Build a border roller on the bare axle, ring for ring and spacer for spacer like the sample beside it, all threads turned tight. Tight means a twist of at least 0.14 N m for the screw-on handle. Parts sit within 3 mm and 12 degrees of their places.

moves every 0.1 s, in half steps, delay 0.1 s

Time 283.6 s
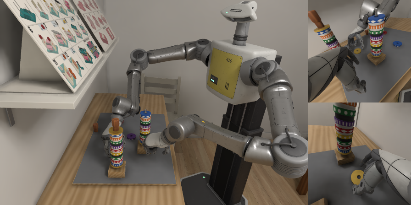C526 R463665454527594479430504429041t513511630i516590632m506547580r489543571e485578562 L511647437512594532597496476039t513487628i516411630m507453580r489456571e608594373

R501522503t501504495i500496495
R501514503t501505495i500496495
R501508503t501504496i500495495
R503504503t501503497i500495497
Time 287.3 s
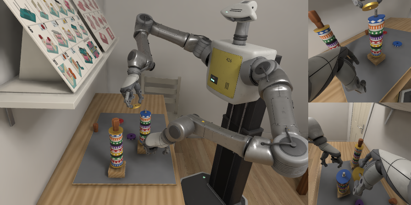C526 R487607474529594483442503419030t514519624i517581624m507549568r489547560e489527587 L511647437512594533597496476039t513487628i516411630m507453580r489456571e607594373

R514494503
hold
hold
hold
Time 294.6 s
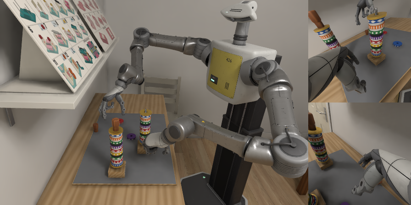C526 R453632486515595473408504461074t511507634i525600635m506594635r489544571e486551593 L510647437512594532597496476039t513487628i516411630m507453580r489456571e607595373

R424554560508534507500t502510500i500490500m500489500e497538501
R425554558509536506500t502510500i500490500m500495500
R426556554507536505500t501508500i500489500m500495500
R433550548507530505500t500502500i500489500m500496500
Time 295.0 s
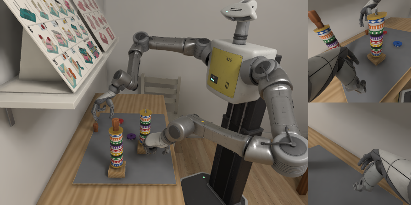C526 R437643498506597475401502484051t513519634i525589635m506583635r489544571e486559593 L510647437512594532597496476039t513487628i516411630m507453580r489456571e608594373

R447544541507524505500t500502500i500495500
R462534530505520504500i500496500
R479526520504514502500t500504500i500499500m500498500e498518484
R491514507t500499500m501500500e495508481
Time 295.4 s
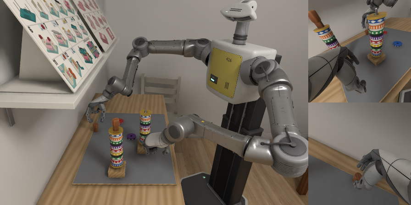C526 R426652506500598478400500501042t514522634i525581635m506579635r489544571e485564591 L510647437512594532597496476039t513487628i516411630m507453580r489456571e608594373

Rt500499500i500499500
Rt500499500m500501500
hold
R503498503
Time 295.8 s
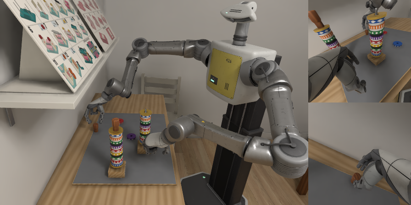C526 R425654507500598479400500502041t514522634i525579635m507579635r489544571e485564590 L510647437512594532597496476039t513487628i516411630m507453580r489456571e607595373

R503498503500502500500
hold
hold
R502512501t501503500i500497500m500496500
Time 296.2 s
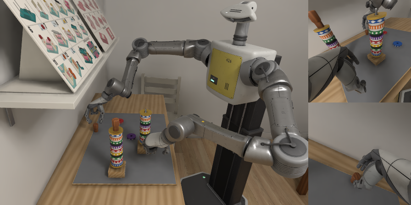C526 R425654507500598479400500503041t514522634i525579635m507579635r489544571e485564590 L510647437512594532597496476039t513487628i516411630m507453580r489456571e607595373

R502526501t501505500i500495500m500495500
R504528502499500502500i500495500m500495500
R502520501t501504500i500495500m500495500
R502512501t501504500i500495500m500495500
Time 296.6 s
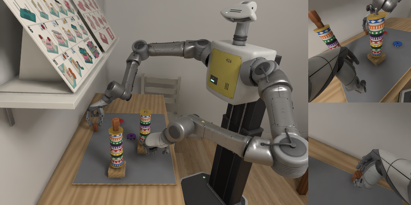C526 R425659507499598479400500503031t515527634i525574635m507573635r489544571e485569589 L510647437512594532597496476039t513487628i516411630m507453580r489456571e607595373

R502504501i500495500m500495500
Rt501504500i500495500m500495500
Rt500499500i500495500m501500500
Rt500501500i500499500m500499500
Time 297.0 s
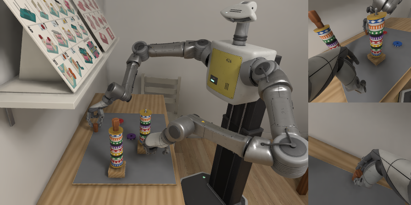C526 R425660507499598479400499503024t515528634i525569636m507569636r489544571e485569589 L510647437512594532597496476039t513487628i516411630m507453580r489456571e607595373

Rt501512497i499495498m500495497r500500499
R502496501t502523494i499491497m499489496r500500497
R502494501t502521494m499490496
R502488501t502520494i499490497r500500497
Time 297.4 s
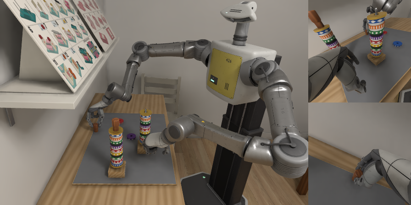C526 R425659507499598479400500503021t515531634i526568635m506568635r489544569e485569589 L510647437512594532597496476039t513487628i516411630m507453580r489456571e607595373

R504484502t502520494m500490496r500500497
R507474499502496501500t502520494r500500497
R513464495502490501500t502520493i498489496r500500497
R525450486500484500500t502521493r500501497e500462506
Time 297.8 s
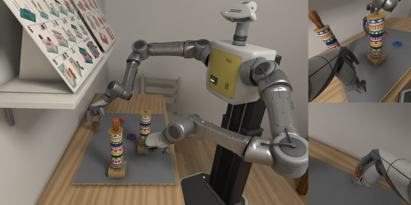C526 R426655506499598480400499500021t515531634i526568635m507568635r489544565e485566590 L510647437512594532597496476039t513487628i516411630m507453580r489456571e607595373

R539440479500478500500t502521493m500489496r500501497e501452509
R553430470500472500500t502523493i498488497r500501497e501448509
R564428466501468498500t502526492i497487496m499487495e503446510
R569422463501466498500t502527490i497486495r500501498e503442503
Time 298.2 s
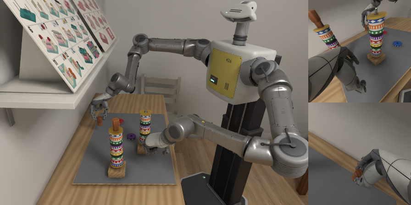C526 R436641500503598480402499482021t515531634i526568636m507568635r489545562e486555593 L510647437512594532597496475039t513487628i516411630m507453580r489456571e608594373

R572426462501464498500t502527490e505444504
R574428461501462498500t502527490r500502499e506446502
R576430462501462498500t502527490e506448500
R577430460498462499500t502527490m500487494e506448491
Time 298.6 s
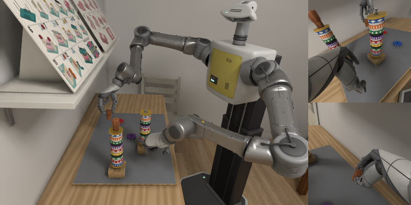C526 R451627492508598482410499457020t515531634i526568635m506568635r489547560e487544595 L510647437512594532597496476039t513487628i516411630m507453580r489456571e607594373

R579432459498462499500t502527490e507442488
R579434459501462498500t502527491e507444483
R581436460501464498500t502527491e507446477
R582440458501464498500t502527490e507446473
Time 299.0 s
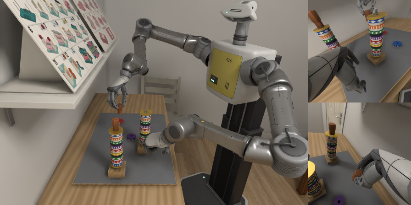C526 R467613484513598484424499435021t515531634i526568635m507568635r489547560e489533592 L510647437512594532597496476039t513487628i516411630m507453580r489456571e607594373

R584442459501464498500t502527490e508446469
R582444458500464500500t502527490e510448465
R579450461500466500500t502527490e511450463
R567460467501472498500t502527490e508458464
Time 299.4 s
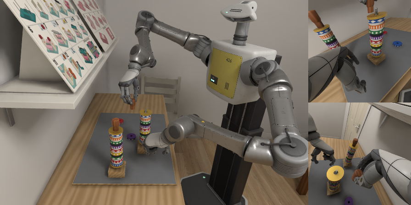C526 R484602475516598489443500418021t515531634i526568635m507568635r489547560e491522586 L510647437512594532597496476039t513487628i516411630m507453580r489456571e607595373

R551470475501478498500t502527491e508466471
R532482485498484499500t502527491e505480478
R516490493498490499500t502527490e503488488
Rt502527490
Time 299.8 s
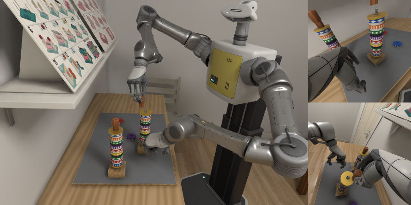C526 R492598471518598490454500411021t515531634i526568635m507568635r489547560e492517582 L510647437512594533597496476039t513487628i516411630m507453580r489456571e607594373

R501498503500498500500t502527490m500487495
Rt502527490i497485495
Rt502527490
R504498502t502527490
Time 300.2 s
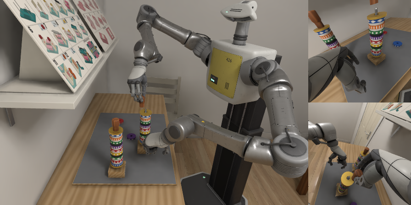C526 R492598471518598491455500411021t515531634i525568635m507568635r489547560e493516582 L510647437512594532597496476039t513487628i516411630m507453580r489456571e607594373

R511500500t502527491i498485495
R519500497499500502500t502527490
R522500494t501527490
R522502494498500504500t501527490
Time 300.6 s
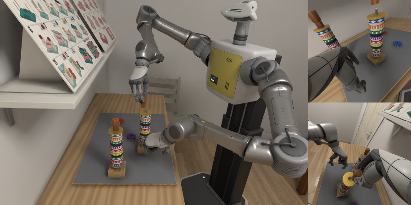C526 R494598470517598491455499411021t515531634i526568635m507568635r489547560e492517582 L510647437512594532597496476039t513487628i516411630m507453580r489456571e607594373

R519504495t501527490
R512504498t501527490
R504504502t502527490
R503506503t502527490
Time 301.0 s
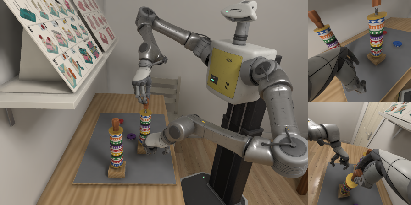C526 R496599469516598490455498411021t515531634i526568635m507568635r489547560e491519581 L510647437512594532597496476039t513487628i516411630m507453580r489456571e607594373

R503508503t502527490
R501510503t502527490
R501510503t502527490
R501512503t502527491
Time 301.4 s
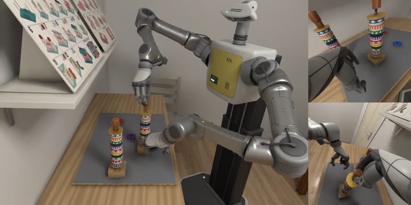C526 R497600469516598490455498411021t515531634i526568635m507568635r489547560e490521581 L511647437512594532597496476039t513487628i516411630m507453580r489456571e607594373

R501514503t502527491
R499516502t502527491
Rt502527491
Rt503527490i497487495m499487494
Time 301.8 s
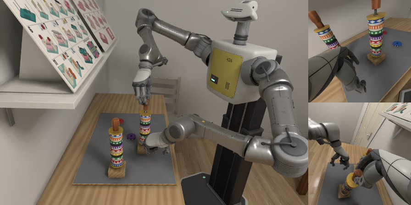C526 R497600469516598489455498411021t515531634i526567635m507568635r489547560e490521581 L511647437512594532597496476039t513487628i516411630m507453580r489456571e607594373

Rt503528490
Rt503528490
Rt503528490m499487495
Rt503528490
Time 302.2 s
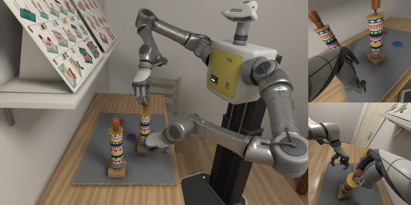C526 R497600469516598489455498411021t515531634i526567635m507568634r489547560e490521581 L511647437512594532597496476039t513487628i516411630m507453580r489456571e607594373

Rt503528490e486542507
Rt503527490e477576519
Rt503527490e475598520
Rt503527490e480598518
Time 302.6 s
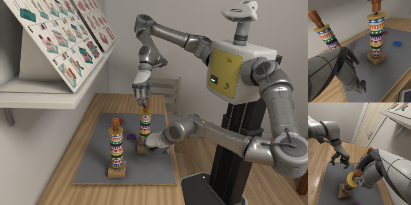C526 R496602469516598490455498411021t515531634i525568635m507568635r489547560e487533583 L510647437512594533597496476039t513487628i516411630m507453580r489456571e607594373

Rt503527491i498486496e483600515
Rt503527490e487608505
Rt503527490e491610501
Rt503527491m499486494e497610492
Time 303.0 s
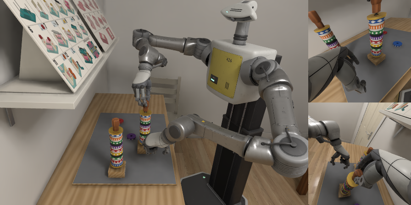C526 R496602469516598490455498411021t515531634i526568635m507568635r489547560e484555586 L511647437512594532597496476039t513487628i516411630m507453580r489456571e608594373

Rt503527491e502612490
Rt503527491e508614481
R504500502t503527491e514620471
R504500502t503527490i497485495e519610464
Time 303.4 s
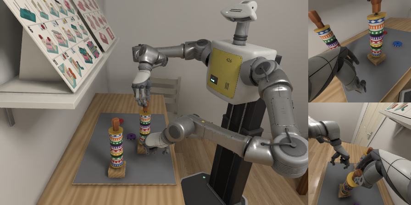C526 R496602469516598490455498411020t515531634i526568635m506568635r489547560e486578582 L510647437512594532597496476039t513487628i516411630m507453580r489456571e607594373

Rt503527490e514570476
Rt502527490
Rt502527490i498485495
Rt502527490
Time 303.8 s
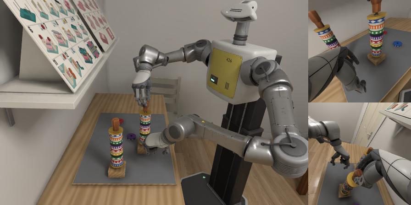C526 R497602469516598490455498411020t515532634i526568635m506568635r489547560e488587579 L511647437512594532597496476039t513487628i516411630m507453580r489456571e607594373

Rt502527491
R501500503t501515496i498492498m500492497
Rt500501500i499499500m500499500
Rt500499500i500501500m500501500
Ri500501500
Rt500500499m500501500
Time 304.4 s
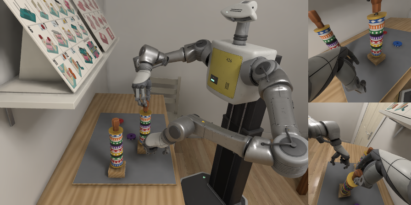C526 R496602469516598490455498411024t515529634i526570636m506570635r489547560e487587579 L511647437512594532597496476039t513487628i516411630m507453580r489456571e607594373

Ri500501500m500501500
Rt499496500i500504500m500505500
Rt499493500i500509499m500509500r500498505
Rt499494500m501507500r500497507
Rt500498500i500504500r500497507
